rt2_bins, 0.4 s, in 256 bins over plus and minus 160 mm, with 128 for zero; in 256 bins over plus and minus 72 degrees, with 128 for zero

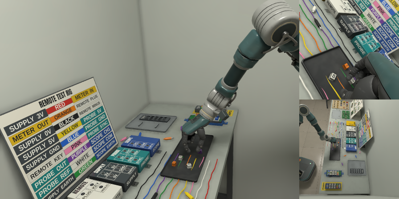R 365 -504 69, 1 -2 -100, 68 -73 2, 10, tips 15 29 124, 15 65 125, 6 43 74, -10 40 66, -22 39 60. Base. Camera 1067 -65 561, -70 -64 -32, -65 76 -10

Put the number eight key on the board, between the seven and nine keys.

0 146 134 113 129 129 133 230 128 128 128 128 128 128 128 128 128 128 128 128 128 128 128 128 128 128
